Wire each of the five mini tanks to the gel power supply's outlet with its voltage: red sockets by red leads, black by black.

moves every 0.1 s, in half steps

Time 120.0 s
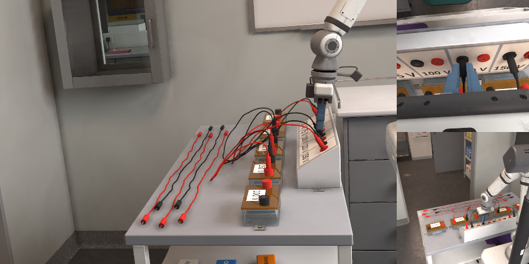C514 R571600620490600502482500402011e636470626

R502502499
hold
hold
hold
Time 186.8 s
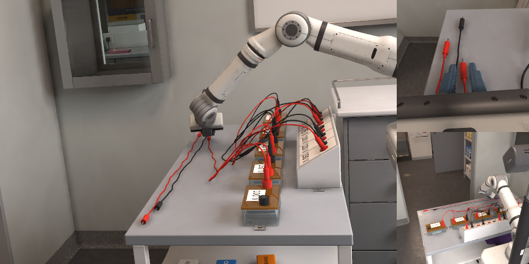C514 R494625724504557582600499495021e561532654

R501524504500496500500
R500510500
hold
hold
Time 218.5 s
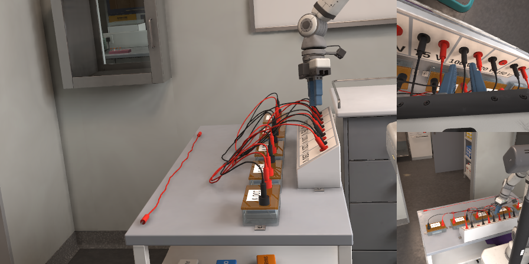C514 R574587647497596473531475408021e639470633

R451430555512474482500
R439454564515470479500
R431474573515470479500
R424490579517470479500
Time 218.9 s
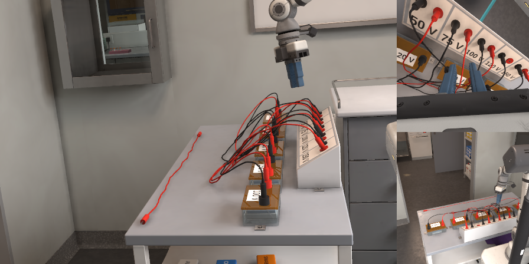C514 R562576660515598484545479413021e628472638

R421498582518470481500
R421504582518470483500
R421506582519470485500
R419508582521472486500
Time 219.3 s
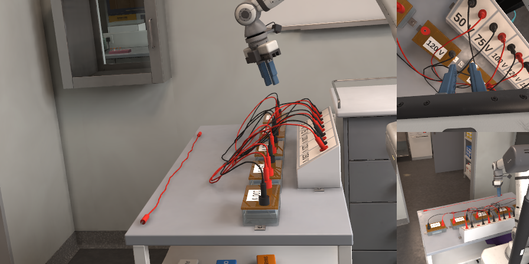C514 R545576677529596501560482422021e607481645

R417508583521472486500
R417508585521472486500
R417508585522472488500
R417506585524472489500
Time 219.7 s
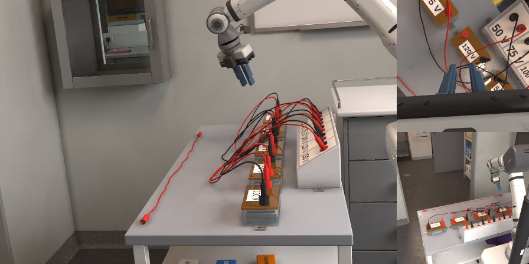C514 R528578694536591521573486433021e589494651

R415506583524470489500
R415508583524470489500
R415514583525472491500
R416522581525472493500
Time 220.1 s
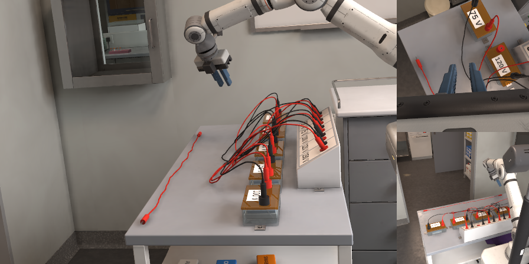C514 R510579711536583543584490447021e574510655

R420534578527470493500
R426550572528470495500
R432564564528470496500
R444578555528472496500
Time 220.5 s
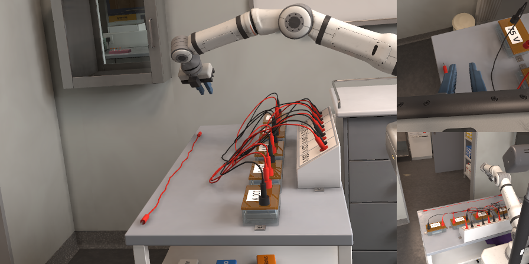C514 R494589726529571564593495464021e564529658

R452592544526474497500
R462602535523476500500
R468602527517480502500
R480588518511486501500
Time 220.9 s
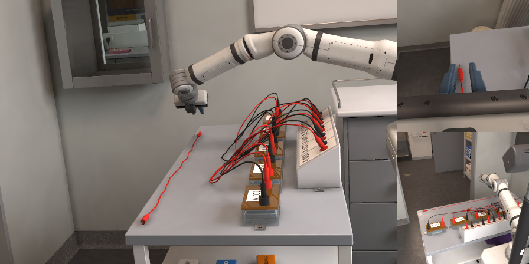C514 R486608734518559578598498479021e559543659

R490568509
R499536502502498501500
hold
R501502498
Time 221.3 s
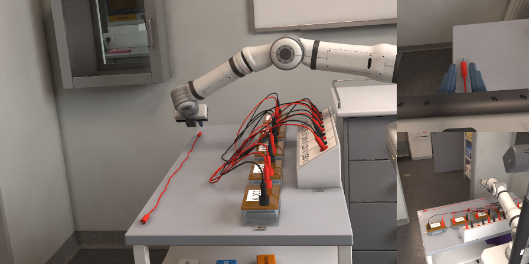C514 R485617735516557580598499481021e558549660

hold
R501502502
R501512512
R504526522
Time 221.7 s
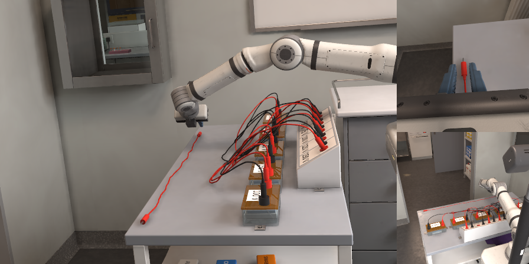C514 R485618735516557580598499481021e557550660

R506538523
R505538517500498500500
R502532508
R501522502
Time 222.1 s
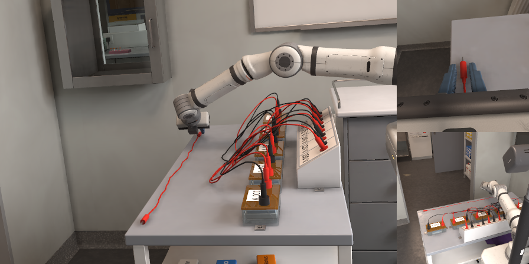C514 R486626739515557581598499482021e557556662

R502512499
hold
hold
R500500500500500500478
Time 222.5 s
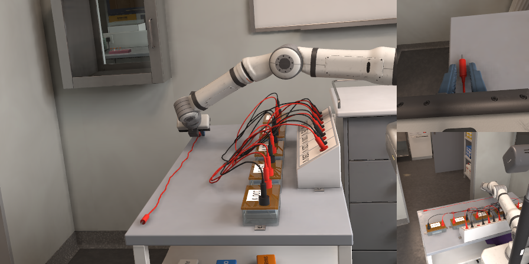C514 R486628739515557581598499482021e557556662

hold
hold
R500498500
hold
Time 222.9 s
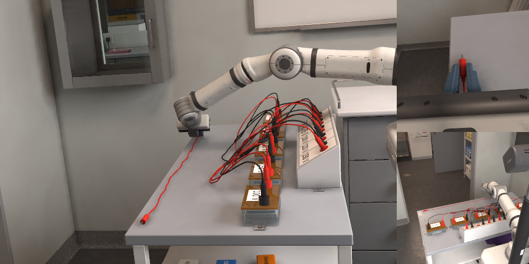C514 R486628739515557581598499482011e557557662

hold
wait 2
R501476496
R502452491496502501500
R504424484486506504500
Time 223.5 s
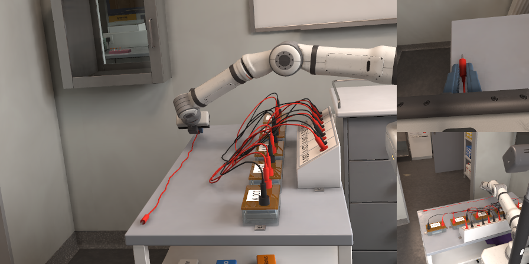C514 R486623738515558580598499482011e558553662

R509412479478510504500
R512410474471514506500
R513416472467516509500
R517426472467516509500
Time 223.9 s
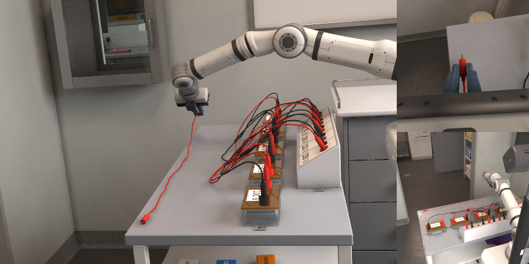C514 R488605733519573566596499473011e561540662

R524434475468516511500
R532446475468516511500
R540454472468514513500
R548462470468514513500
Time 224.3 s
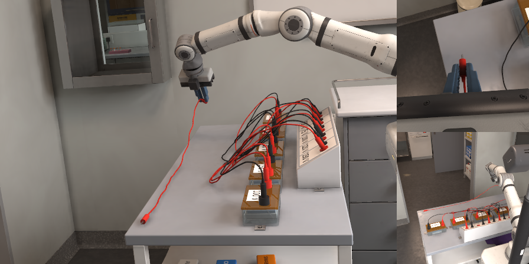C514 R494594728519587545593499463011e567527664

R554468471469516515500
R561474471469516515500
R565480472469516515500
R571484472469516517500
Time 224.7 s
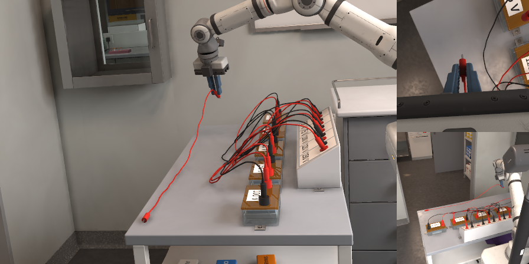C514 R506588722513596523588500453011e579510666

R573488472469514517500
R573488472470514519500
R573490472472516518500
R573490472472516520500
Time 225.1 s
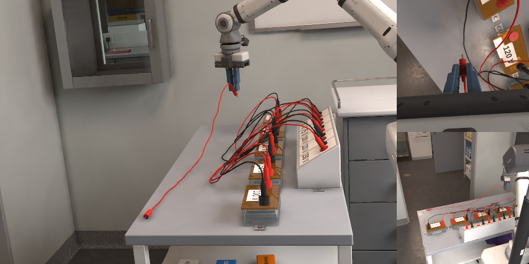C514 R521586716501600501582500443011e594496666

R573490472472514520500
R572490474472514520500
R570494475473514522500
R568498475473516522500
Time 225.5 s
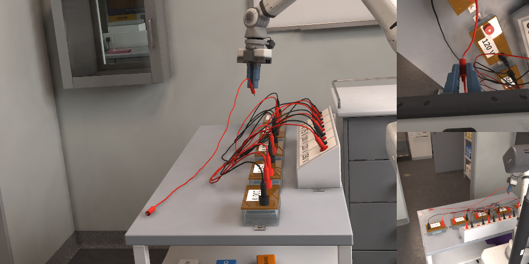C514 R536584711485597482576500435011e608486666

R564504476475516523500
R558516478475514523500
R551530480477514523500
R539554485479514522500
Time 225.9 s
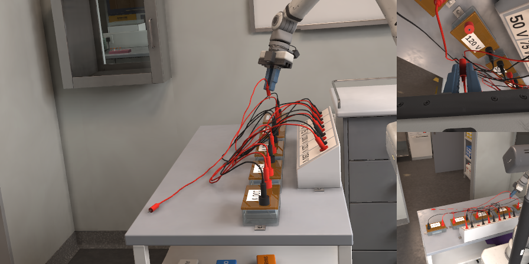C514 R549587706467589468568499427011e618482666

R528572488483512521500
R515574494487508514500
R507560496
R502534499
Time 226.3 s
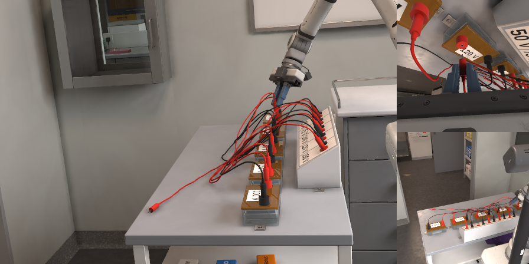C514 R553601704456581462564499423011e617487674

R500512500
hold
hold
R499506498
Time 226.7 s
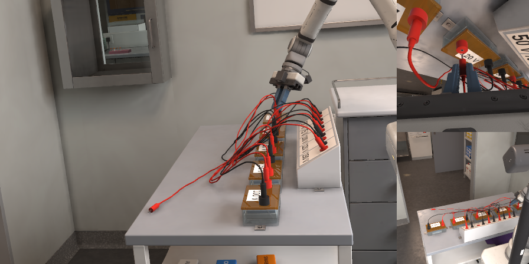C514 R553603704456582463564499423011e617487675

R499514498
R500518500
R500518500501500502500
R500518500
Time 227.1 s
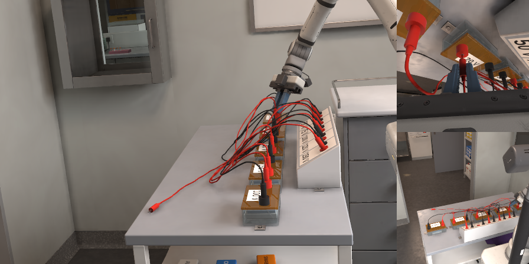C514 R552606704456581462564499423011e615489676

R502518499
R500518500
R500518500
R500520500
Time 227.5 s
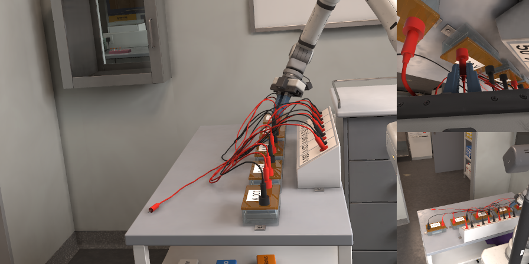C514 R553609704454581462564500423011e615490678

R500522500
hold
hold
R500512500
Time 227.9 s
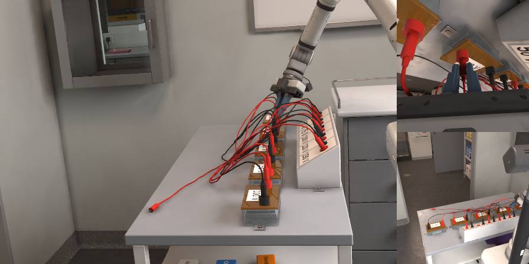C514 R553609704454580462564500423011e614490678

R500506500501500496510
R500504500
hold
R500498500502500499500
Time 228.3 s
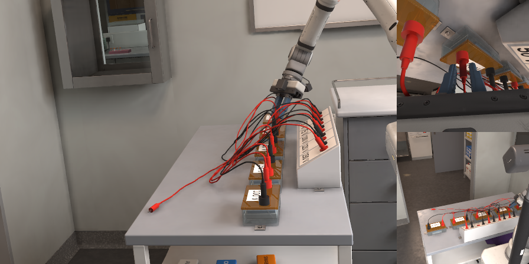C514 R552610704455581462564499423021e614490678

hold
hold
hold
R508476506
R515452510501504498500
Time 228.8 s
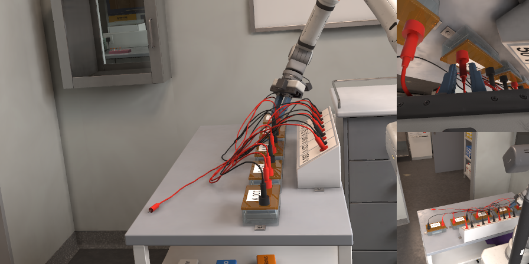C514 R553608705455581462564499423021e615490677

R512424505505512495500
R500410492508520490500
R486408481510526485500
R478418473510530483500
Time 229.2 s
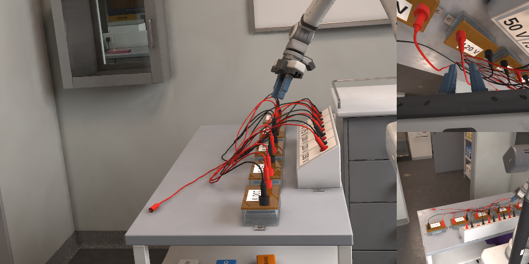C514 R553591704457586473553500415021e622480664

R470432465509532481500
R466444459507534481500
R463458454507534479500
R459468449505532480500
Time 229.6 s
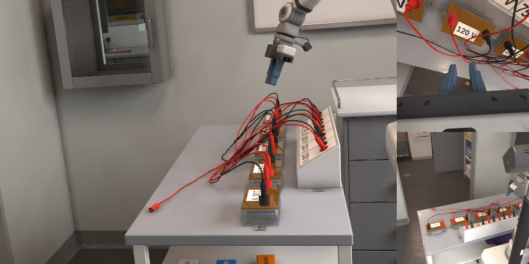C514 R547579696465593488532500405021e626475650

R456478444505532480500
R453486440503534481500
R452494438501534479500
R451500435501534479500
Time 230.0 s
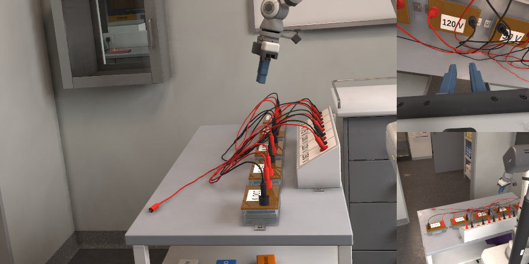C514 R537576683478597498509500400021e622474644

R449504433499532480500
R448504431499532480500
R450506431496534478500
R449506429494534479500
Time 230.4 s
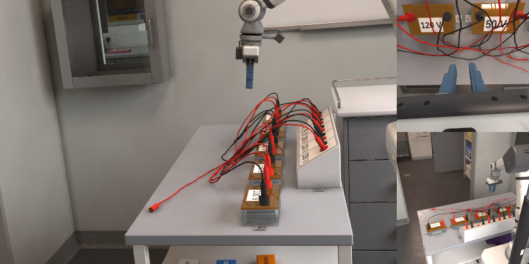C514 R528576671491600502489501401021e611478641

R449504429495532481500
R449504427495532481500
R449504427493532481500
R447506427491534482500
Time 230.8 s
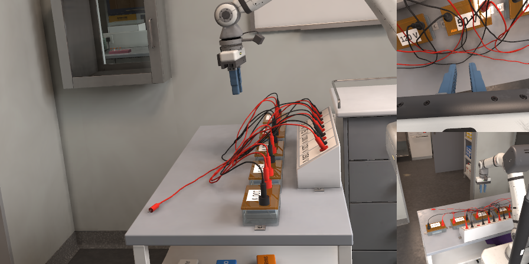C514 R518577656506600499466501406021e597485638

R447504427489534482500
R448504425487532483500
R448504425487532483500
R446504425487532483500
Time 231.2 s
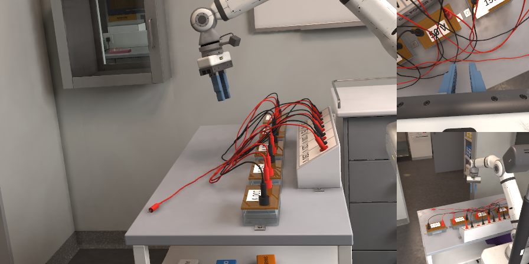C514 R506578638519597487442501419021e584495636

R446502425486532485500
R446502424484532486500
R446502424484532488500
R444504424484532488500
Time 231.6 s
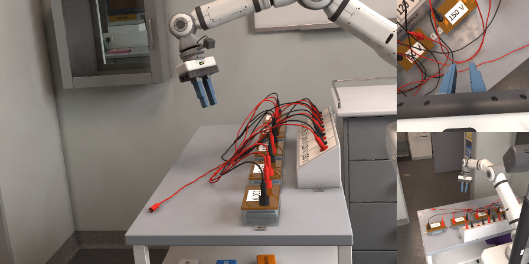C514 R495579622525593473425501434021e571508633

R444504424482532488500
R444502424480532489500
R444506424481532491500
R445510426481534491500
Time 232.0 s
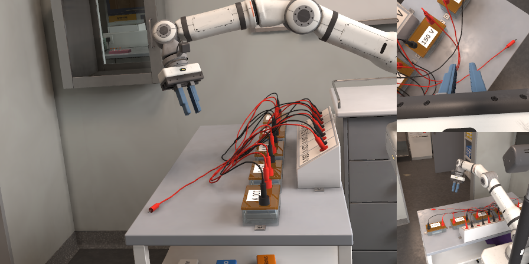C514 R483580606525586456412502453021e561523630

R446516430479534493500
R447522436478532496500
R450530437478532496500
R450536439478534496500
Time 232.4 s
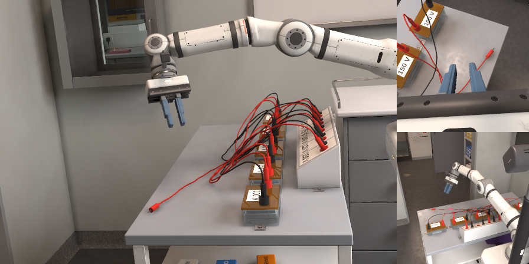C514 R472584592517578439403501475021e556537628

R454546444479534498500
R455554450479534499500
R459566455480532501500
R460576459480532501500
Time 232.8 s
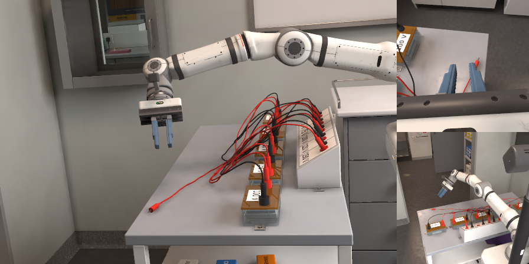C514 R463595581502567426400501498021e554542626

R465586462480532503500
R468592467482528503500
R480582479488518503500
R489566491496510501500
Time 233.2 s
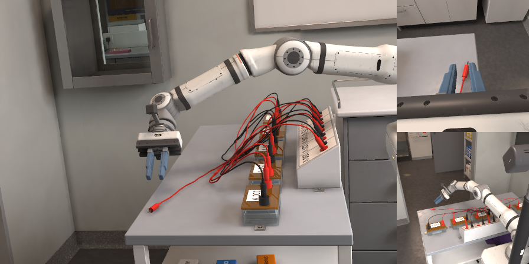C514 R457613574488558419401502516021e553549624

R498534499
R500512500
hold
hold
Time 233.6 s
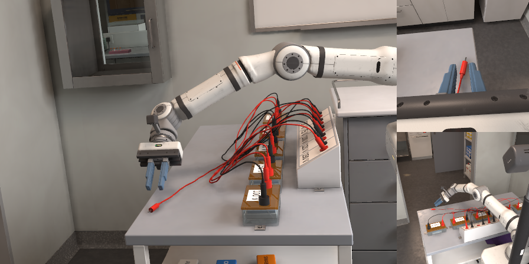C514 R457618573486558420402501518021e552551624

R500506494499510502500
R498512486499520502500
R499516482500526500500
R497520480500528500500
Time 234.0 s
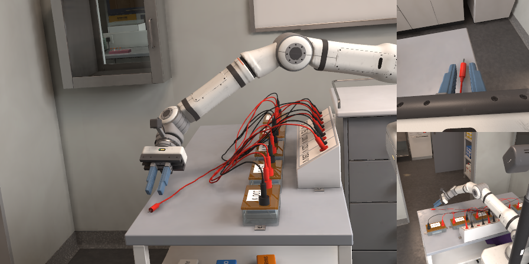C514 R456620570474557422405501532021e554545622

R498528484500524500500
R499532490500518500500
R500530494500510500500
R501522496
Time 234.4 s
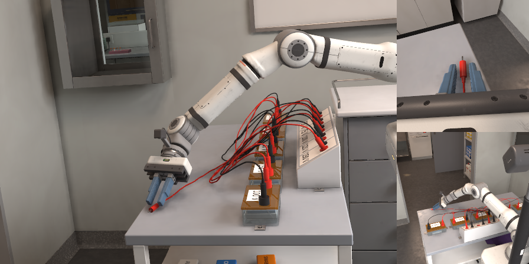C514 R456627568466557425409501542021e554542619

R499512498
hold
hold
R502498501500500500479
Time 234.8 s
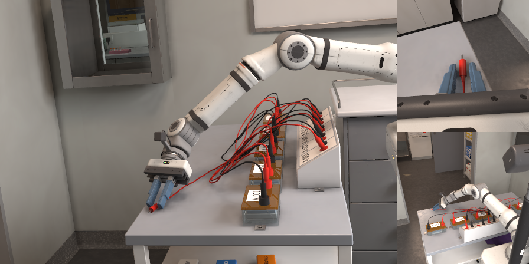C514 R456628568466557425409501542021e554543619

hold
hold
hold
hold
hold
